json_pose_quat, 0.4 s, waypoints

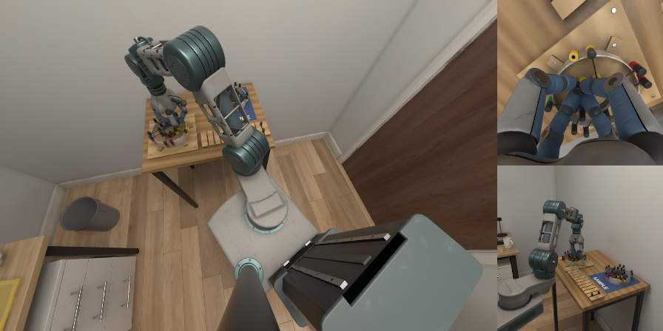R 605 81 80, 0 0 -100, 23 97 0, 15, tips 0 -20 157, 13 0 157, 0 14 156, -12 0 157. Base. Camera -9 126 652, 37 -27 -89, -59 -81 0
{"arm": {"position": [0.605, 0.081, 0.080], "rotation": [0.001, 0.116, 0.993, 0.000], "gripper": 0.015, "thumb": [0.000, -0.020, 0.157], "index": [0.013, 0.000, 0.157], "middle": [0.000, 0.014, 0.156], "ring": [-0.012, 0.000, 0.157]}, "base": [0.000, 0.000, 0.000]}

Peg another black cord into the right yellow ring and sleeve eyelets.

{"arm": {"position": [0.598, 0.072, 0.080], "rotation": [0.001, 0.228, 0.974, 0.000], "gripper": 0.000, "thumb": [0.000, -0.001, 0.147], "index": [-0.015, 0.000, 0.138], "middle": [0.000, -0.010, 0.140], "ring": [0.016, 0.000, 0.138]}, "base": [0.001, 0.000, 0.000]}
